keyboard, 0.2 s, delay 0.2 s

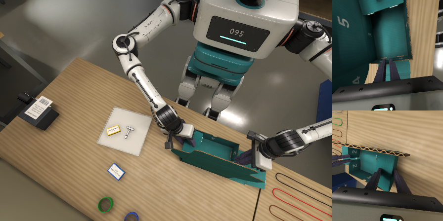R 125 729 174, 42 90 -15, -85 45 30, 47. L 346 730 89, -23 97 -12, 33 20 92, 12. Base. Camera 809, 3 91 42, 100 -3 0

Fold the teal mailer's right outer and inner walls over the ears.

R> d3 f13 s1 i3 j8 x11 L> z2
